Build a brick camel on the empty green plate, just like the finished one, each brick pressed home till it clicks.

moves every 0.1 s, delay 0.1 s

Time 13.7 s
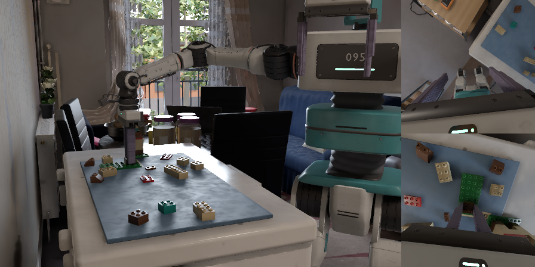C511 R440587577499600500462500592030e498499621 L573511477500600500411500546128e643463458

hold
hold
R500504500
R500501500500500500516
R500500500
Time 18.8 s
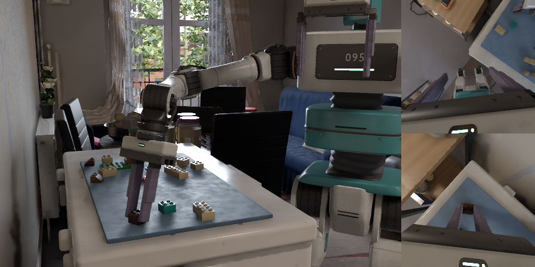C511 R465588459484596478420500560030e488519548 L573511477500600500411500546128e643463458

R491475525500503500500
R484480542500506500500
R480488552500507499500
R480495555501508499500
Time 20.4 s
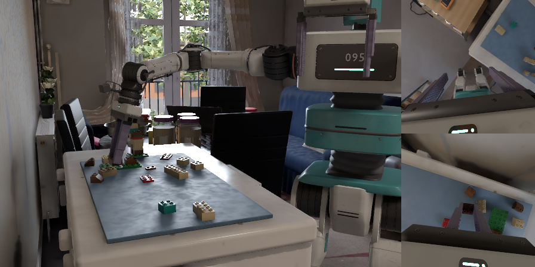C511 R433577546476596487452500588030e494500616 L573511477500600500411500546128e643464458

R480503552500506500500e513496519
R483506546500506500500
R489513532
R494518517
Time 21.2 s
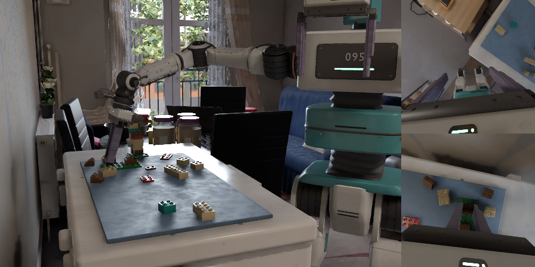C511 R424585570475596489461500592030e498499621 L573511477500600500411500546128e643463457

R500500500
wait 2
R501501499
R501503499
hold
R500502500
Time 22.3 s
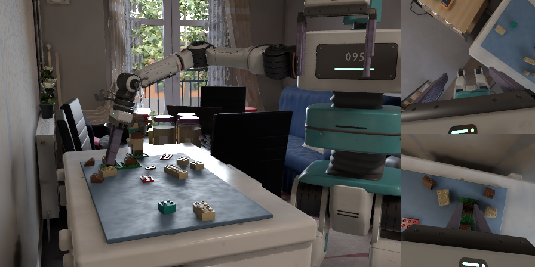C511 R424586570475596489461500592030e498499621 L573511477500600500411500546128e643463457

R500509500
R500510500
R500509500
hold
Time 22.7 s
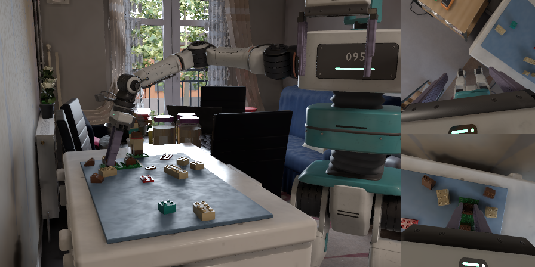C511 R424587570474596489462500592030e498499621 L573511477500600500411500546128e643463457

hold
R500504500
R500501500500499500515
R500500500
R500500500500500500500
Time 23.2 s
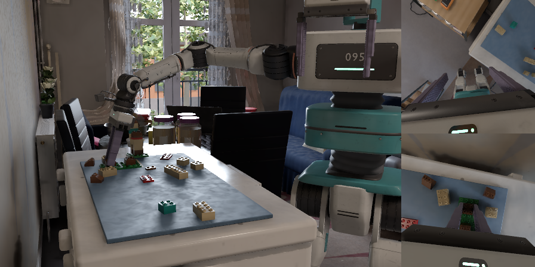C511 R424587570474596489461500592030e498499621 L573512477500600500411500546128e643463457

hold
hold
hold
R501498500
R503487501500499499500
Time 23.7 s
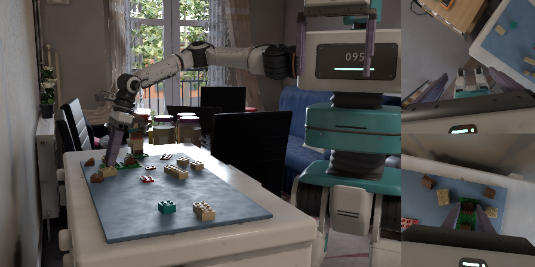C511 R425587570474596489461500592045e498499621 L573511477500600500411500546128e643463457

R508475502501497498500
R530478506502491495500
R553488510504485492500e521490522
R563495513506481491500e523490522
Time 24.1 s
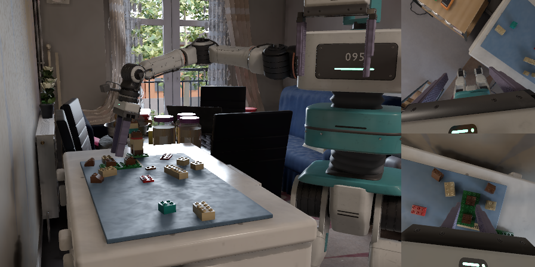C511 R437578573482598490450500586045e504495628 L573512477500600500411500546128e643463458

R565499513507480490500e522489519
R566501514507480490500e521488516
R566501515508480491500e521489515
R563500515508482492500
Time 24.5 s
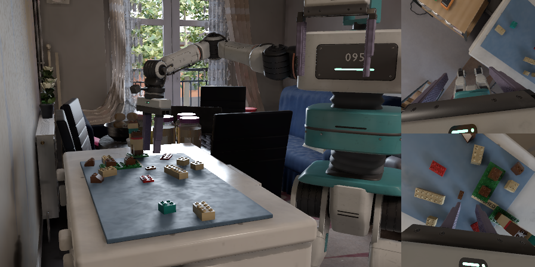C511 R465578579497600498426499567045e514490636 L573511477500600500411500546128e643463458

R557502513507484493500
R541508509505489495500
R523513505503494497500
R510510502
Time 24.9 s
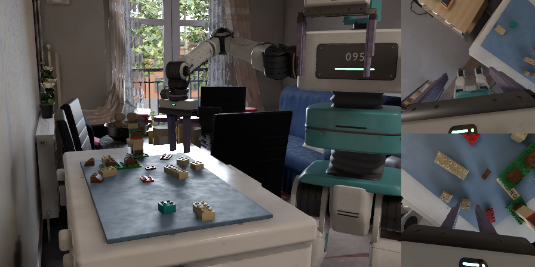C511 R483581583503600505416499554045e519487638 L573511477500600500411500546128e643463457

hold
R500500501500500499500
R500500500
R500502500
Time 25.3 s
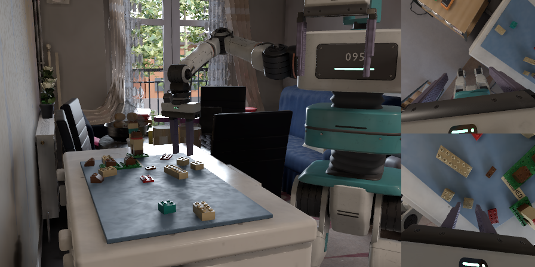C511 R484582583504600506415500553045e519487638 L573511477500600500411500546128e643463457

R500509500
R500517500500499500500
R500518500e494506497
R500515500500500500476
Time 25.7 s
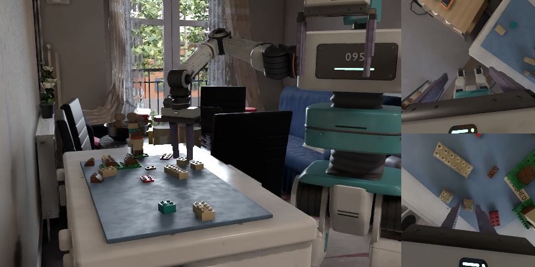C511 R484588583504600506415501553045e517488637 L573512477500600500411500546128e643463457

R500508500
hold
hold
hold
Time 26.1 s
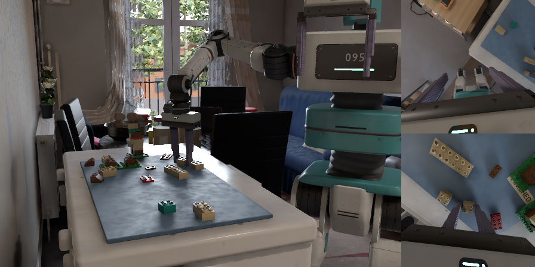C511 R484590583504600506415500553031e516488636 L573511477500600500411500546128e643463458

hold
R499498500
R496488499500501500500
R489478498500504500500
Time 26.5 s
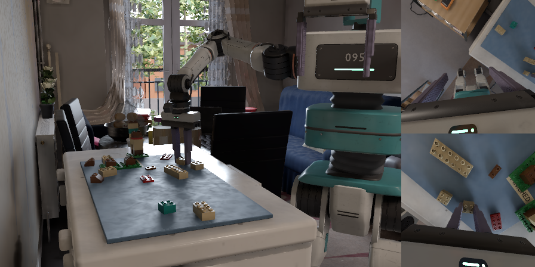C511 R484587583504600506415500553031e517488637 L573511477500600500411500546128e643463458

R470480496500513500500
R450486494500522500500
R440490492501525500500e470515479
R439490491501525501500e469519476
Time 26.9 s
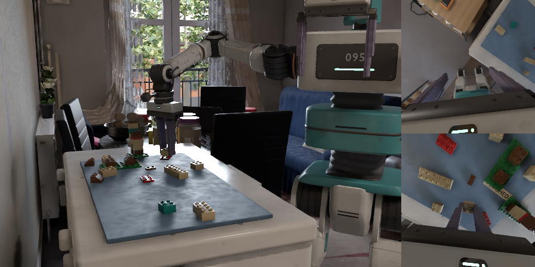C511 R465580580506600504434501575031e509492631 L573511477500600500411500546128e643463458

R441489492500524501500
R447492493500521501500
R463502495501514501500
R478511498501507502500
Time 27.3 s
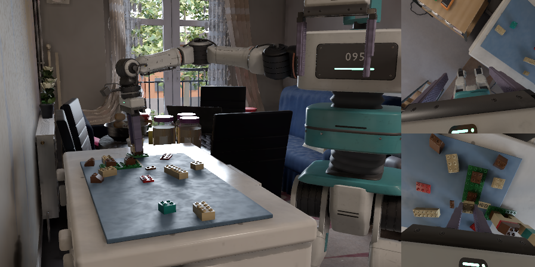C511 R443578577508600502459501591031e497498620 L572512477500600500411500546128e643463457

R490511500
R498508500
R500504500500500500500
hold
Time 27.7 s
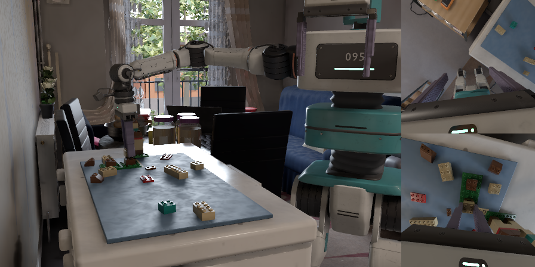C511 R441581577506600503461500592031e496499618 L573511477500600500411500546128e643463457

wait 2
R500501500
R500503501
hold
R500502500
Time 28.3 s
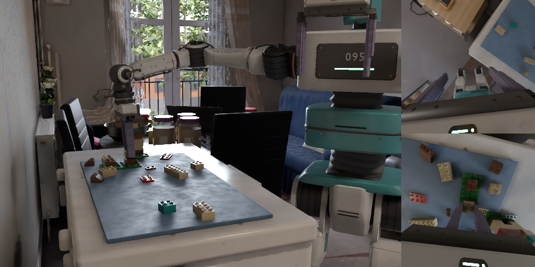C511 R441582577507600503461500592031e496499618 L573511477500600500411500546128e643463457

R500502500
R500502500
R500504500
R500507500
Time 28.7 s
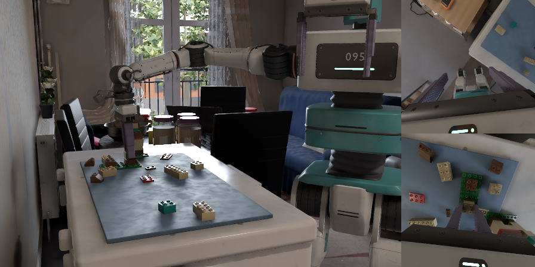C511 R441582577507600502461501592031e496499618 L573511477500600500411500546128e643463457

R500509500
R500511500
R500512500
hold
R500512500501499500500
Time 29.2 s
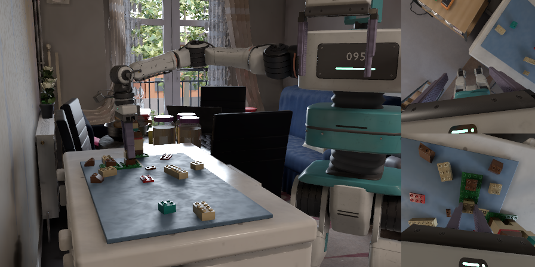C511 R441582577506600502461501592031e496499618 L573511477500600500411500546128e643463457

hold
R500511500
R500505500
R500500500
R500499500
hold
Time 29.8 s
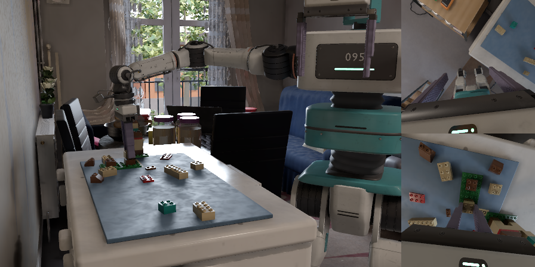C511 R440582577507600502460500592031e496499618 L572512477500600500411500546128e643463457

hold
R500501500
R500502500
R501503499
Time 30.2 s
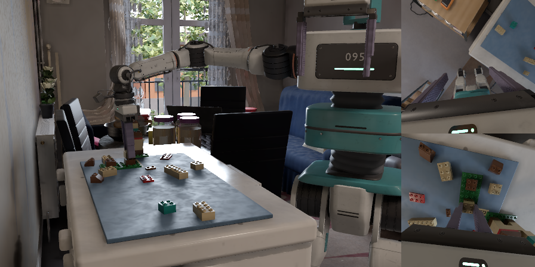C511 R441582577506600502460500592031e496499618 L573511477500600500411500546128e643463458

R501505499
R500507500
R500509500
R500512500
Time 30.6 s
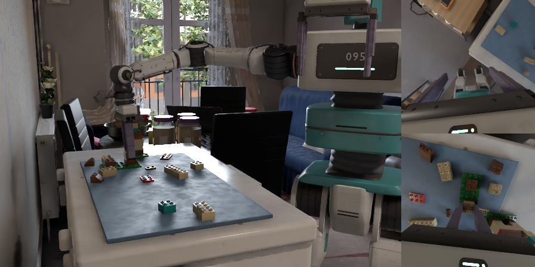C511 R441582577506600502461501592031e496499618 L573511477500600500411500546128e643463457

hold
hold
hold
R500508500
R500504500
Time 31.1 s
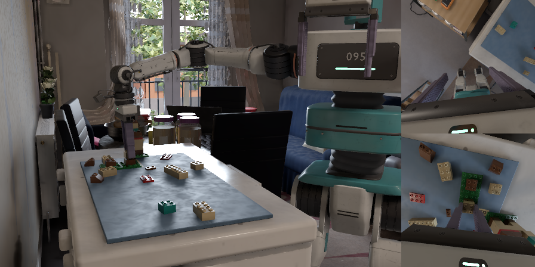C511 R441582577506600502461501592031e496499618 L573511477500600500411500546128e643463457

R500501500
R500498500
hold
R501498500
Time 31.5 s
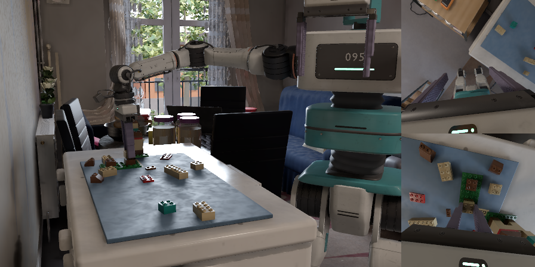C511 R441582577506600502460500592031e496499618 L573511477500600500411500546128e643463457

hold
R500500500
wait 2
R500502499
hold
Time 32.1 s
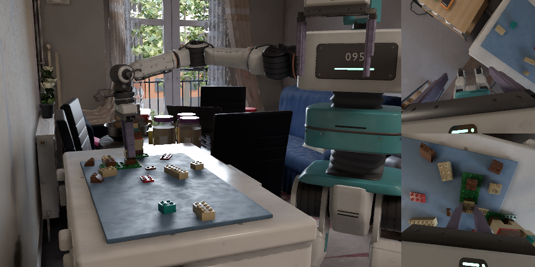C511 R441582577506600502460500592031e496499618 L573511477500600500411500546128e643463457

R500502500
R500502501
R500503500
R500504500
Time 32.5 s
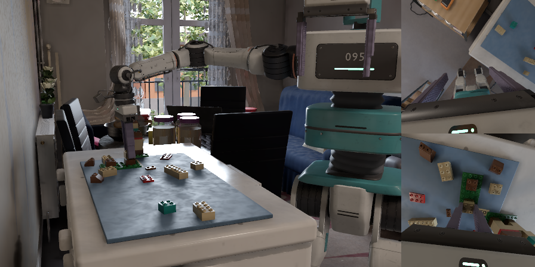C511 R441582577506600502460500592031e496499618 L573511477500600500411500546128e643463457

R500506500
R500508500
R500510500
R500508500
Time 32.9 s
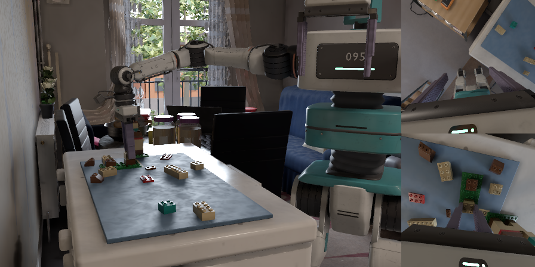C511 R441583577506600502461500592031e496499618 L573511477500600500411500546128e643463457

hold
hold
R500504500
R500501500500500500515
hold
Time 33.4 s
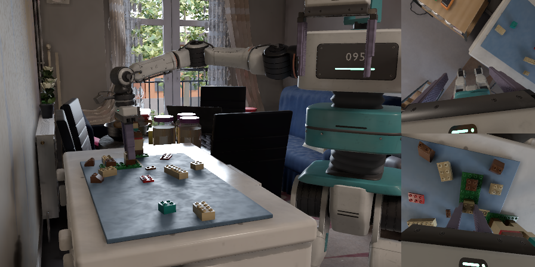C511 R441583577506600502461500592031e496499618 L573512477500600500411500546128e643463457

R500500500
hold
hold
hold
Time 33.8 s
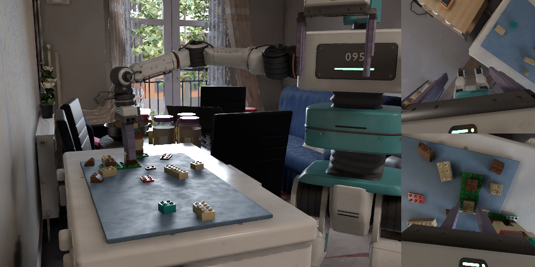C511 R441583577506600502461500592046e496499618 L573511477500600500411500546128e643463457

R500498500
R500489500
R498479501
R490471505499500503500
R478470509497499507500e505500507
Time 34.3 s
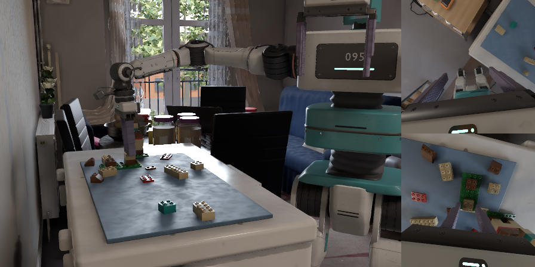C511 R440577578505600502461500592046e497498619 L573511477500600500411500546128e643463457

R464481516495499511500
R455496521493499514500
R459512519494499513500
R470523513496499510500
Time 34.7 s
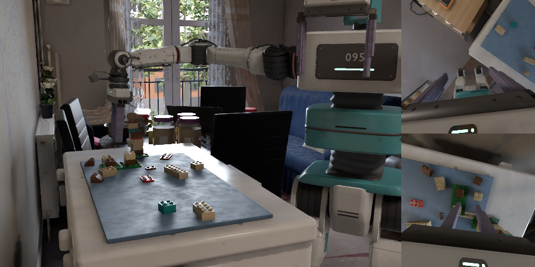C511 R424571585488599494459501591046e499498622 L573511477500600500411500546128e643463458

R483526507498500506500
R493523503
R498513501
R500504500
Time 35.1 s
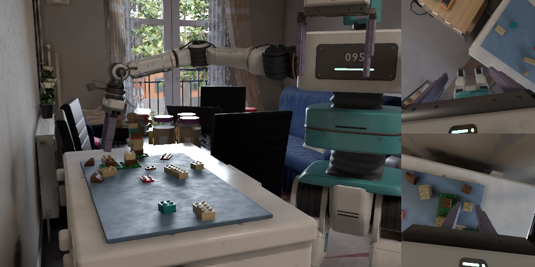C511 R417581588482598491459501591046e498499621 L573511477500600500411500546128e643463458

hold
hold
R501509500
R501518500
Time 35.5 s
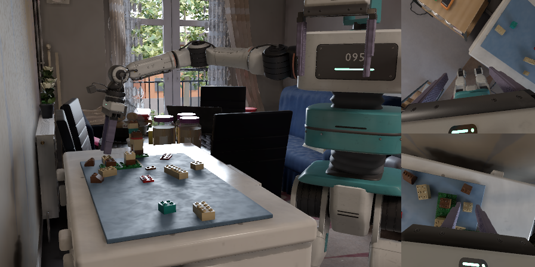C511 R417582588481598491459500591046e498499621 L573511477500600500411500546128e643463458

R500519500
R500515500500500500476
R500508501
R500503500
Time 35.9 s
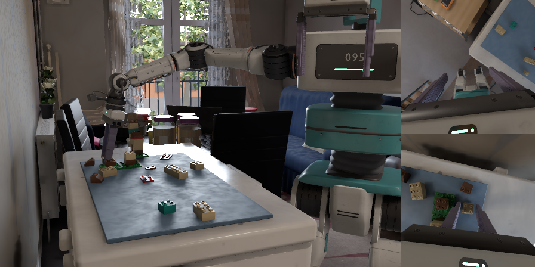C511 R418589588481598491459500591046e497500619 L573511477500600500411500546128e643463458

hold
hold
hold
R500498500
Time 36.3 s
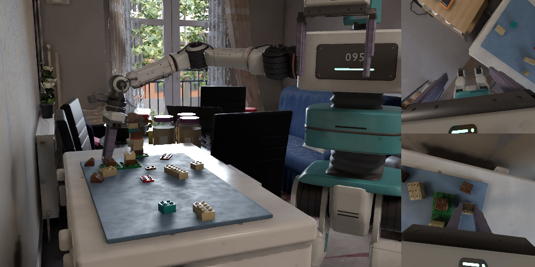C511 R418589588481598491459500591030e497500619 L573511477500600500411500546128e643463458

R500489500
R501478497
R506472486e504500506
R511473474e503500504
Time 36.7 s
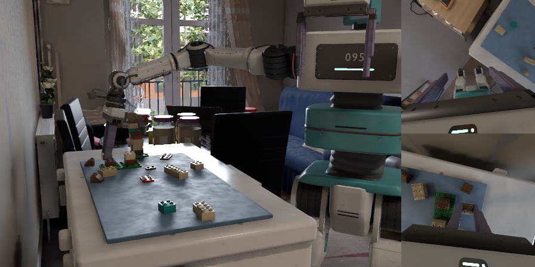C511 R418583587481598491459500591030e498499621 L573511477500600500411500546128e643463458

R513481465500501500500
R514492463500502500500
R510505473
R505512487
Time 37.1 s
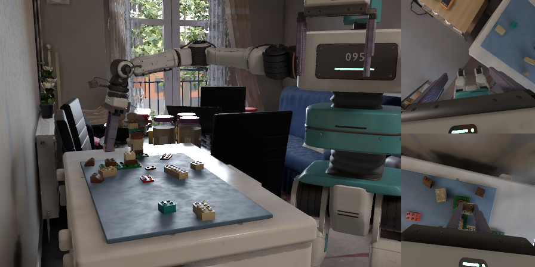C511 R424576572481598492460500592030e497499620 L573511477500600500411500546128e643463458

R502512496
R501508499
R500504500
hold
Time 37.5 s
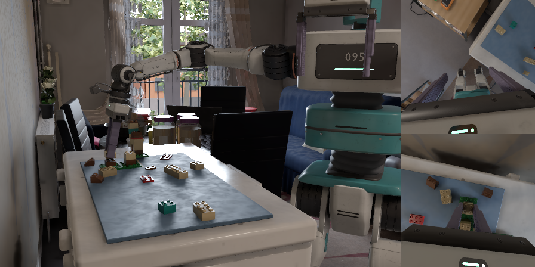C511 R425581570481598491461500592030e497499619 L573511477500600500411500546128e643463457

hold
hold
R500501500
R500502499
R500502499
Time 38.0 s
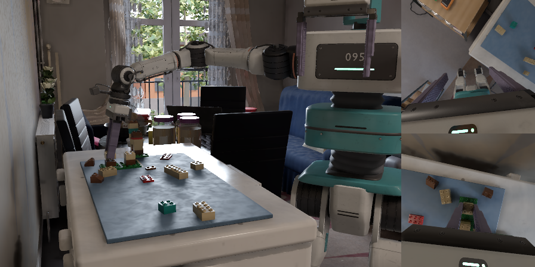C511 R425581570481598491460500592030e497499619 L573511477500600500411500546128e643463457

R500502500
R500502500
R500502500
R500504500
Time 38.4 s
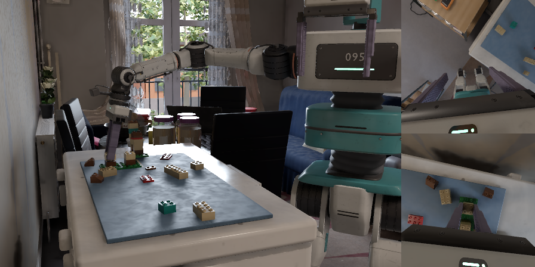C511 R425582570481598491460500592030e497499619 L573511477500600500411500546128e643463457

R500506500
R500508500
R500510501
R500509501
